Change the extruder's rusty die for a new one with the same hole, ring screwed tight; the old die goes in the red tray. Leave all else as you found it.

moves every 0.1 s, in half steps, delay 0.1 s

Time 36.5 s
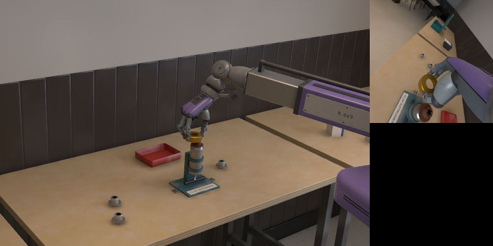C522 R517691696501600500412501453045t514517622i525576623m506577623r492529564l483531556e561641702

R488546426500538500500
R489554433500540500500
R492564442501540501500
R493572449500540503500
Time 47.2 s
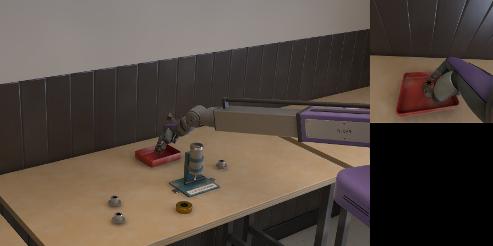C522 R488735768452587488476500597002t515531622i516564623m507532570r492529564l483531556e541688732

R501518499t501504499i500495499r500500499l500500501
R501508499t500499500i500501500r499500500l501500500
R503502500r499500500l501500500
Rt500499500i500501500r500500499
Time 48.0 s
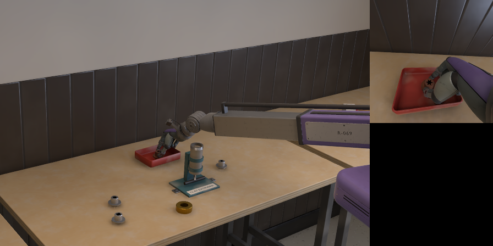C522 R488740768452587488477500597006t516529622i516567623m507532570r492529564l483531556e541692733

Rt499491500i499507500m499502511r500501510l500499509
R501492499t500496500m499502507l500501507
R504474499500502503500l500501503
R513456496500506503500t500501500m500501503r499501503l500501502
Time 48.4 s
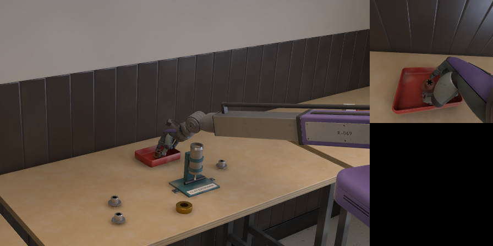C522 R488740768452587488476500597020t515519622i515575623m507533579r492529572l482530563e541692733

R546448490500514506500t500501500m500501503r499501504l500501506
R578452481500522508500m500501503
R604462476501522510500m500501503r500501502l500501504
R611470472500520508500m500501503
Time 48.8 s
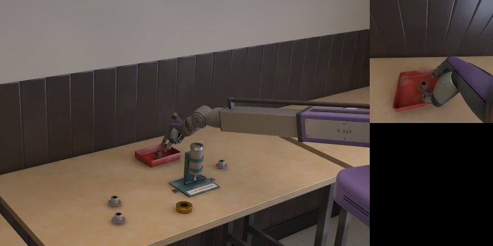C522 R495732766448585492485500599021t515520622i515575623m506535583r491531578l482532569e548685728

R615478474500518508500
R618484474500516506500
R618488474500516506500
R620492472500516506500
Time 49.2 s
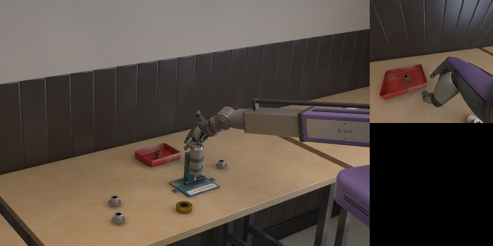C522 R517727762442582500498499600021t515520622i515575623m506536586r491531579l482532570e568682718

R620494472500516506500
R618498474500516506500
R618504474500520508500
R611512475500522508500
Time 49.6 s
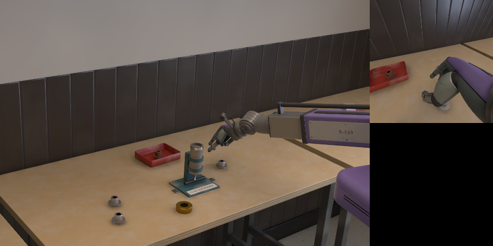C522 R539726756439579506508499600021t515520622i515575623m506536586r491531579l482532570e589682709

R580520480500522508500
R547526489500520508500
R519518496500514506500
R507506499
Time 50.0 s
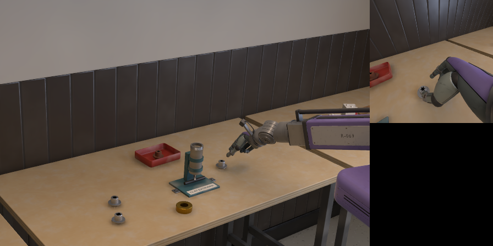C522 R555728753436576514521500598021t515520622i515575623m506536586r491531579l482532570e602686701

R503500500
hold
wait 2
R490518504t500502500i500498500
R477536508t500503500i500497500
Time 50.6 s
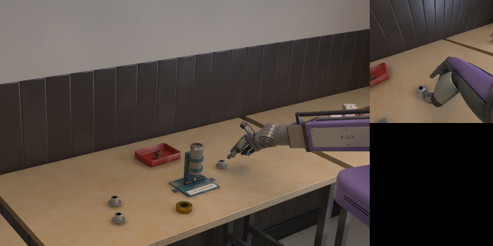C522 R556730753436575517525500597021t515520622i515575623m506536586r491531579l482532570e602687700

R470546509t501509498i501491499m500500498r500499497l501500498
R473538506t500502500i500498500m500501501r500500499l500500501
R477530505t500503500i500497500
R484522504t499504501i500496500
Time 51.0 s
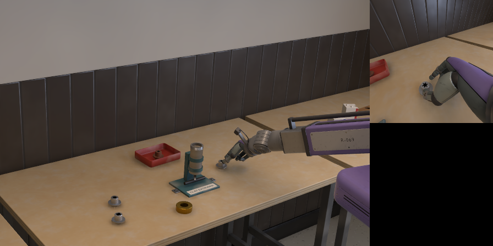C522 R551738754436575517525500597012t516526621i516569622m506536585r491531577l482532569e596693702

R493512504t499508500i500492499
Rt500504499i500497499m500499499l501500500
Rt501509497i501491499m500498496r500499496l501500497
Rt501515495i502485497l502499496
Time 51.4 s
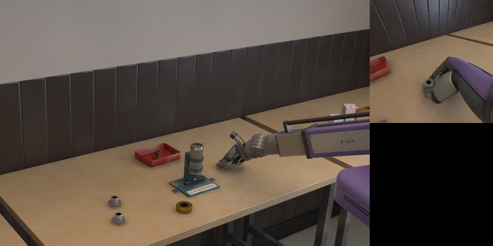C522 R549741755436575517525500597007t515529622i515566622m506537587r491531578l482532570e594696703

Rt501510497i502490498m500498496r500499496
R501486499500498500500t500505499i501496499m500498496r500499496l502499496
R501464499500494500500m500498496r500499496l501499496
R499432496500484500500m500499496r500499496l501499496
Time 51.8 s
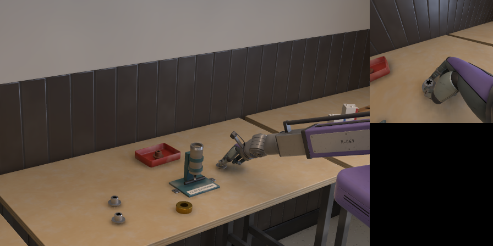C522 R549741755436575517525500597004t515530621i516564622m506534583r492530575l483531566e594696703

R498404489500472500500t501506498m500499496r500499496l501500497
R492388477501466501500t501508498i501493499m500499496r500499496l501500497
R487384466501464501500t501510497i501491498m500499496r500499496
R479388454501464501500t501511497i501489498m500499496r500499496l500500498
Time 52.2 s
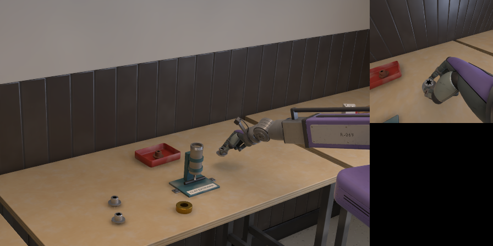C522 R548724752434575506510500600004t515530621i516565622m507533577r492529570l484530561e598682704

R473396443500464500500t502512496i502487497m500499496r500500496
R468404431499464501500t502514495i502485496r500500496l500501499
R465412425499466501500t502515495i502485496m500500497l500501499
R460422420499466501500t502517494i502484496r500500497
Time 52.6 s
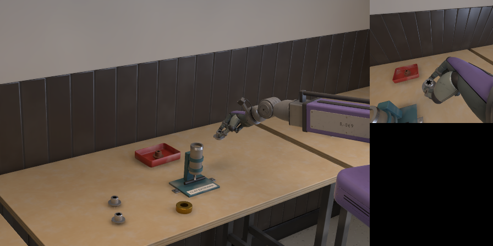C522 R542704741435575491486500599002t515530621i516564622m507532573r492529566l483530558e600665701

R453432412500466500500m500501498r500500497
R451454417500468500500l501500500
R455484429499472501500
R467504454499480501500
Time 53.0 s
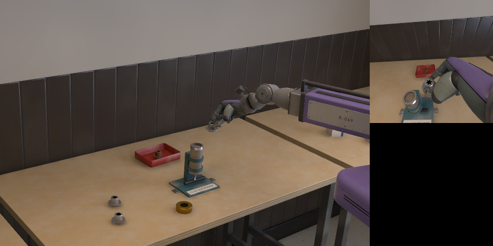C522 R534691724438575477465500594002t515531621i516563622m507532570r492528564l483531557e596654695

R484506477499488501500
R497502494
hold
hold
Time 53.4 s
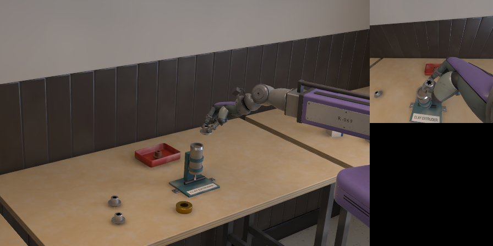C522 R529691718440575471456500590002t515531621i516563622m507532570r492528564l483531556e594655694

hold
hold
R488510490510500505500
R474522481517500509500
R470530476524500513500
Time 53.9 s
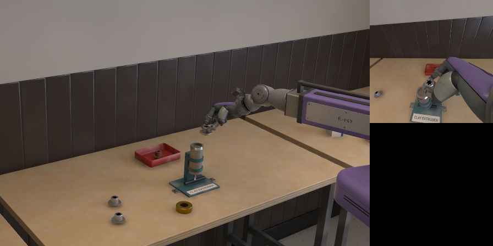C522 R528692718440575472456498590002t515531621i516564622m507532570r492528564l483531556e593656693

R477532481525500512500
R488526487522500512500
R496518493517500509500
R500512497
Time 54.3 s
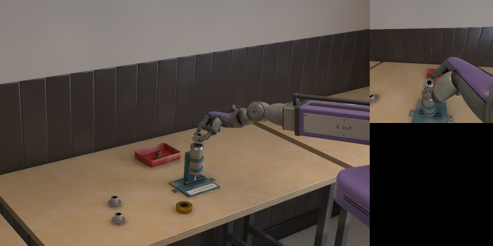C522 R523698715435574483457482588002t515531621i516563622m507532570r492528564l483531556e591666686

R501512499
R503508497
R504504496496500498500
R506500497493500496500
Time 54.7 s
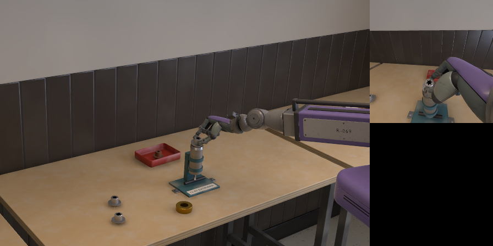C522 R522701714432572486457476587002t515531621i516563622m507532570r492528564l483531556e591669685

R503500500489500494500
R503500503483500491500
R500502506479500489500
R498502507476500489500
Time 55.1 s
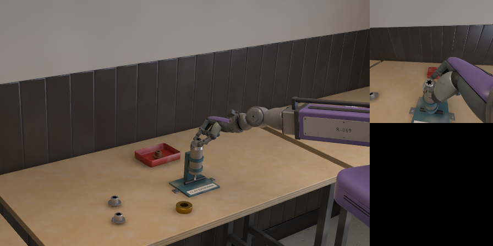C522 R523702714435574481457484589002t515531621i516564622m507532570r492528564l483531556e590667686

R498504507479500489500
R500502506486500494500
R503500503494500497500
hold
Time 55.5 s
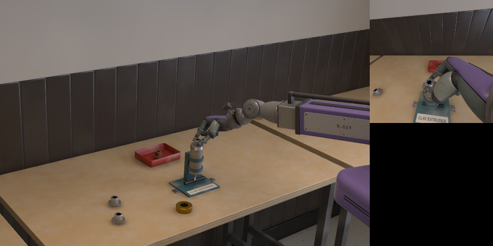C522 R522703715440575471456499590002t516531621i516564622m507532570r492528564l483531556e587665691

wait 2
R500498500t500508498i501492499r500500499
Rt499500500i500499500r500500499
R501496499t500499500i500501500r499500500
Rr499500500
R503496500t501500499i500501500r500500499
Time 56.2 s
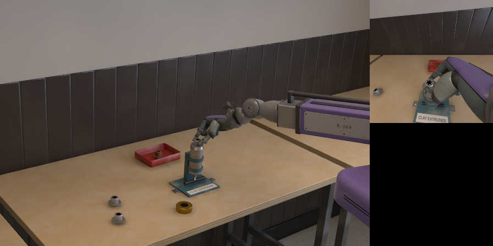C522 R522703715440575471456500590004t515529622i516564623m507532570r492528564l483531557e587664691

R504492502t501499499i500501500r500500499
R513478505t500496500i499506501m500500501r500500501l500500501
R522460509t500491500i500509500m500502505r499501505l500500502
R531448515t499492501m500502510l500500508
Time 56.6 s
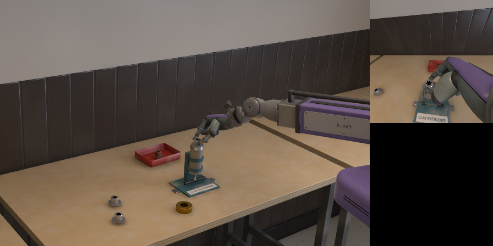C522 R523701715440575471456500590007t516528621i515567623m507533570r492528565l483531557e588663691

R531448515i500505500m500500509r499503507l500500506
R522464509m500502509r500502507l500501509
R511484503m500502505r500501507
Rm500502504l500501505
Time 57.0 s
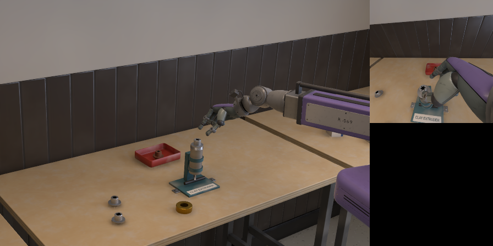C522 R528693717440575471456500590019t515520622i515575623m507534580r491530572l482530563e593656693

Rm499501503r500500502
Rm499501503l500501502
Rl500501502
Rm500500501l500501502
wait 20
Ri500501500m500500501
Rt500494501i501508500m500504506
Rt500484502i504518499m499520526
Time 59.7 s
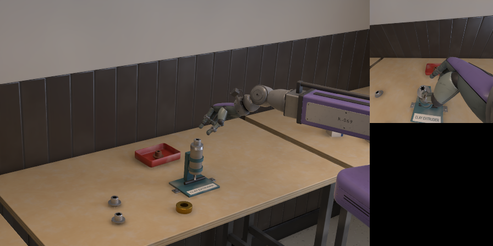C522 R528692718440575471456500590021t515519622i515575623m506536587r492531578l482532570e593656693

Rt500476501i507521498m499549535
Rt500477499i507521496m500560528
Rt500485498m501544512
Rm501527500
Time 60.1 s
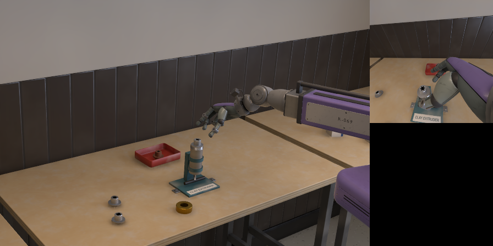C522 R528692718440575471456500590064t515501624i520594622m505567618r492531578l482532570e593656693

Rm501511499
hold
R501494499501498499500t500502500i500497501m500496500
R503488497507490496500t500506500i500494502m500491500
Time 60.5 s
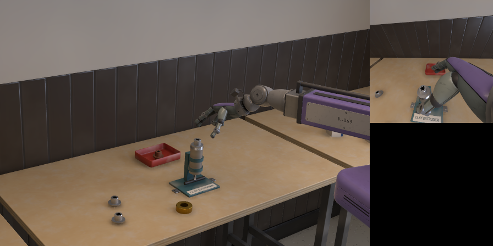C522 R528692718440575471456500590093t515490622i523604619m506605623r492531578l482532570e593656693

R500482489513482490500t500509500i500491503m500489500
R495482477517476486500t500511500i500490503m500489500
R487488460520472484500t500510500i500496501m500496500
R483498447522470482500t500504500i500496501m500496500
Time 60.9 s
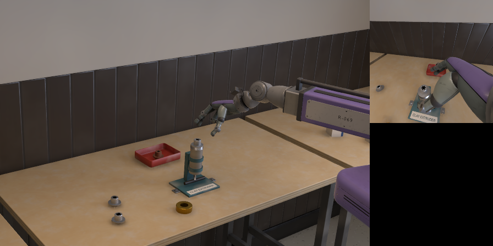C522 R528690716446579471449497586083t515498622i523596621m506595623r492531578l482532570e591652693

R479508434520470484500t500503500i500496501
R474518426520470484500t500501500i500498500
R470528418520470484500t500508500i500496501m500495500r500500497l501500499
R470538416520470484500t500500499i500499500m500499500r499500500l500500501
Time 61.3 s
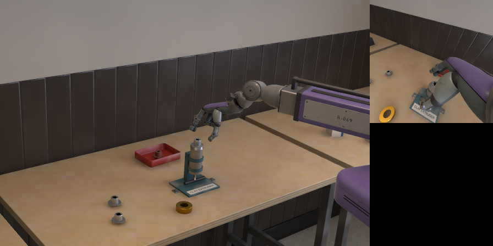C522 R524691703463589474430492571070t515505622i523590623m506590623r492531578l482532570e585650686

R470548413519470482500t500502500i500499500m500498500r499500500l500500501
R469558414519470482500t500497500m500502500r500500501
R470568418520470484500
R472576427520470484500
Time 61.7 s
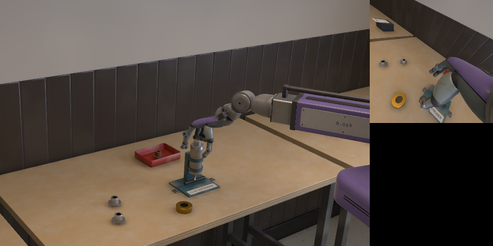C522 R518701687480596482416493554066t515507622i523589623m506588623r491531578l482532570e576655674

R478584436520470484500
R482592449519472485500
R487592463517474486500
R492580477515478486500
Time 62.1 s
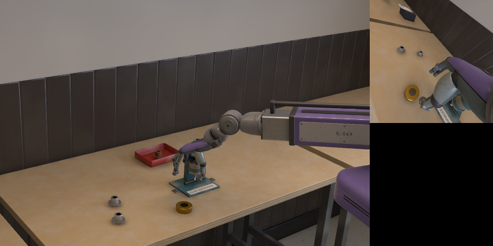C522 R514716675492599491408496538068t515506622i523589623m506589623r491531579l482532570e568666664

R496554490510484490500
R500524497
hold
hold
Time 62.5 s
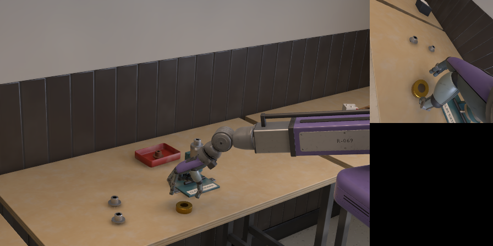C522 R512730671500600500403500524068t515506622i523589623m506589623r491531579l482532570e564675661

hold
R501520499t500502500i500497500m500499500
R501540499t500505500i500495500m500495500
R501550501t500505500
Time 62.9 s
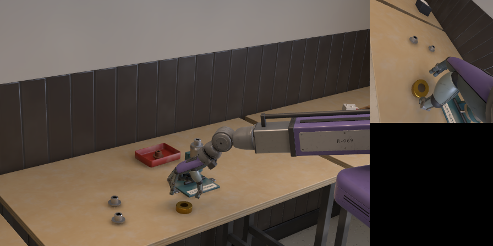C522 R512731671500600500403500525068t515506622i523588623m506589623r491531579l482532570e564676662

R501544501t500504500i501496500m500495500
R501536501i501494500m500495500
R501528499t500502500i500494500m500495500
R503514500t500502500i500494500m500495500
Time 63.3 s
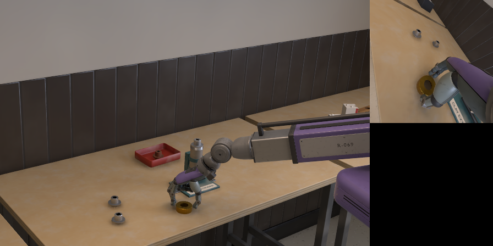C522 R512741671500600500403500525056t515511622i524582623m506583623r491531579l482532570e563683662

R503504500t500503500i500495500m500494500
Rt500504500i500500501m500494500
Rt500499500i500501500m500497500
Rt501516497i499492499m500492498r500500498l501500499
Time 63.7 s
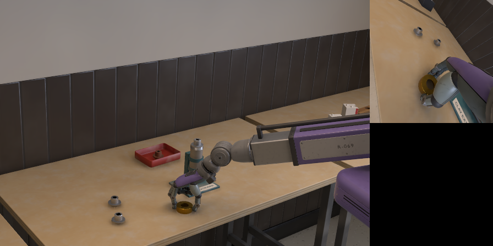C522 R512743671500600500403500525050t515513622i524577623m506577623r491531579l482532570e563685662

Rt503533491i498482497m500484495r500499496l501499497
R501494501t504545483i498476495m499477491l502499496
R501482501r500499496l502499496
R501464501500496500500t504544482i497475494m500475491r500499496l502500496
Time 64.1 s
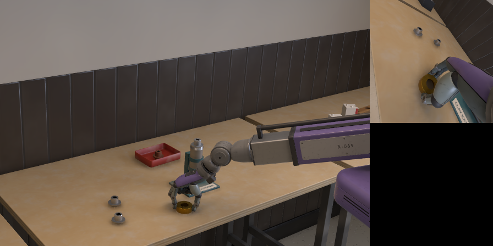C522 R512742671500600500403500525045t515516622i524576623m505576623r492530576l483531567e563685662

R504440504500490500500r500499496l501499496
R504410513500482500500r500499496l501499496
R508392526500476500500r500499496l500499496
R509388538500474500500r500499496
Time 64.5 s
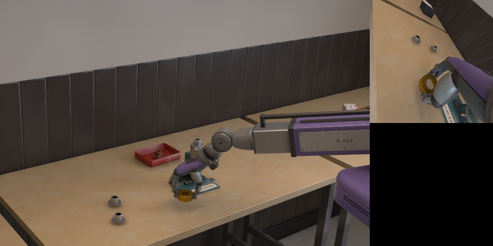C522 R512729673500600500401500516045t515516622i524575623m506576623r492529571l484530562e564676664

R513392551500476500500r500499496l500500498
R515396560500476500500r500499496l500501498
R516400570500478500500
R518408574499478501500r500500496
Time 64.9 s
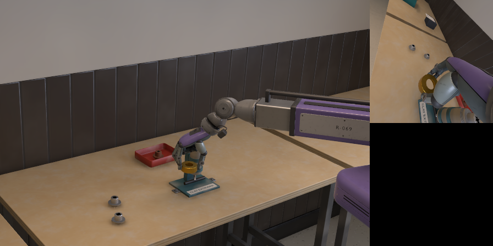C522 R515708683500600500400500499045t515516622i524575623m506576623r492528567l483530558e565659675

R519418581499480501500
R520424588500480500500
R521440595501480499500
R523464597500478500500
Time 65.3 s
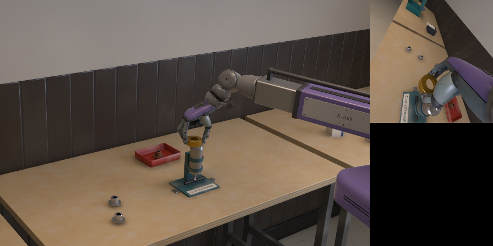C522 R518693700500600500401500485045t515516622i524575623m506576623r492528565l483531557e567645692

R519502581500480500500
R513536551500486500500
R506554524500492500500
R504548507
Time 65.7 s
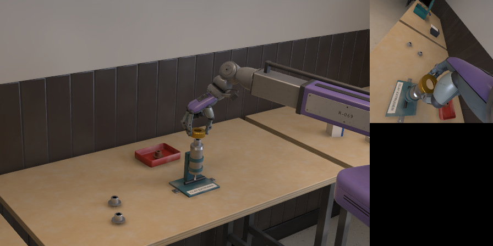C522 R521695713500600500404500473045t515516622i524575623m506576623r492528565l483531557e567644709

R504530502
hold
hold
R501498499
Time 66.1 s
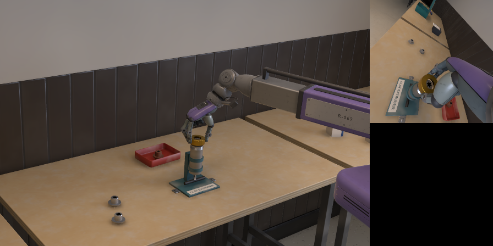C522 R521701714500600500404500473045t515516622i524575623m506576623r492528565l483531557e567650710

R501498499
hold
R504498499
R504502499
R503504500
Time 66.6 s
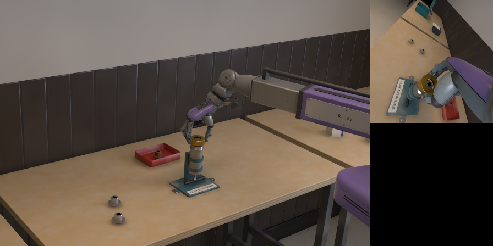C522 R521701714500600500404500473045t515516622i524575623m506576623r492528565l483531557e567650710

R503506500
hold
hold
hold
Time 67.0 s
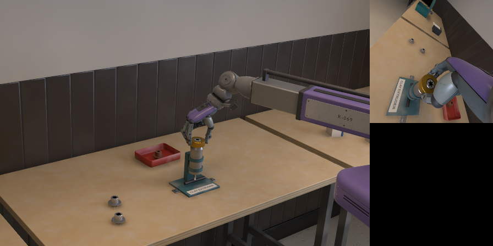C522 R521702714500600500404500473045t515516622i524575623m506576623r492528565l483531557e567652710

R503498500
R501500501
R501504501
R503506500
R503506500
R503506500
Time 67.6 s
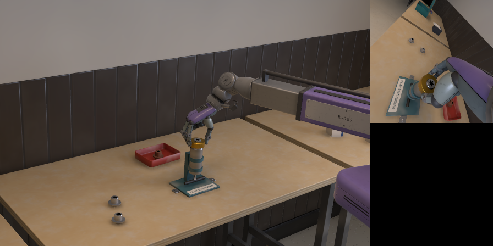C522 R521703714500600500404500473045t515516622i524575623m506576623r492528565l483531557e567653710

hold
hold
R503498500500510500500
R503498500500520500500
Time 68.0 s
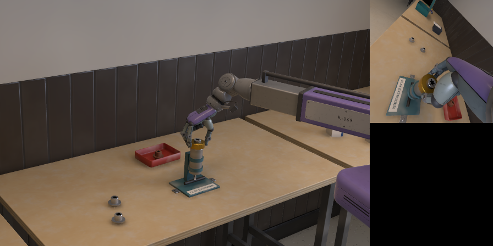C522 R521704714500600500404500473045t515516622i524576623m506576623r492528565l483531557e567653711

R503498500500538500500
R503500500501556501500
R503500500501582501500
R503500500500606500500
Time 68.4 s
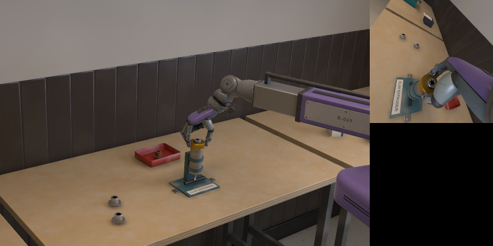C522 R521704714501600500400501496045t515516622i524576623m507576623r492528565l483531557e569653705

R501500499500618500500
R501502499501622501500
R503502500503622500500
R503502500501620499500
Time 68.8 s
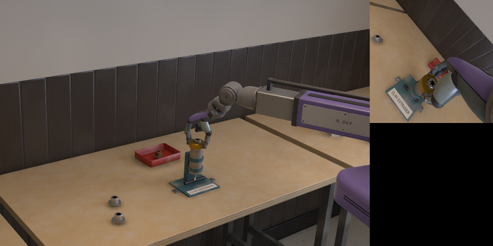C522 R521704714500600499425501566045t514516622i524576623m506577623r492528565l483531557e567653688

R503500500501622499500
R503500500501624499500
R503500500501624499500t506544481r500501498l501500500
R503500500500624497500
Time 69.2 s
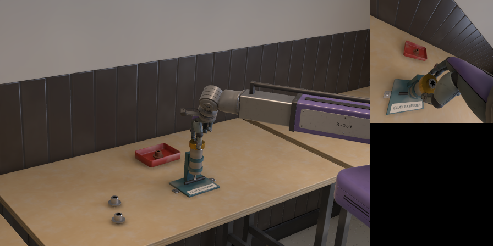C522 R521704715499600500496500600045t514516622i525576623m507577623r492528565l483531557e550653678

R503500500499622499500
R501502499499618499500t504534489i497481497m499480494
R503502497500598497500t501512498i499494500m500493499r500500499
R503500497500572497500t500499500i500501500m500501500r500499500
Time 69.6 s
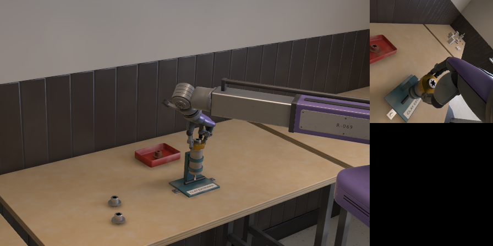C522 R522705715499600500571501570045t515516622i524576623m506577623r492529565l483531557e529653684

R503500497499538499500
R501498499497508500500m500501500
R501498499497478500500t500500499i500501500
R501498499499456499500t500498500i500502500m500502500r500501500
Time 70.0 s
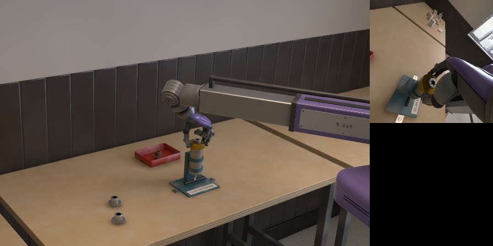C522 R522705715500600501590500544050t515514622i525578623m506579623r492528565l484531557e522654689

R503498500500426500500t500494500i499506500m500506500r500500503l500500502
R503498500500400500500t500492500i499509500m500510499r499501505l499500508
R503498500500386500500t500497500i499506500m500506499r499500506l499500507
R501498499501382501500i500502500m500501500r499503506l499501509
